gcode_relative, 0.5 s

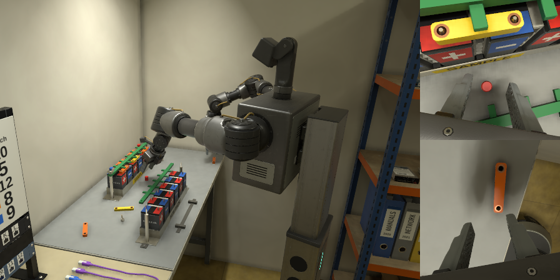R 549 -412 70, 0 0 -100, -73 -69 0, 44. L 699 -36 66, 50 -3 -87, -7 -100 -1, 46. Base. Camera -294 1071 749, 47 -82 -33, -86 -52 5

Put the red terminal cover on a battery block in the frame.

T1 G91 G1 X3.5 Y-27.1 Z-8.2 A0.2 B0.2 C-10.6 S43.9
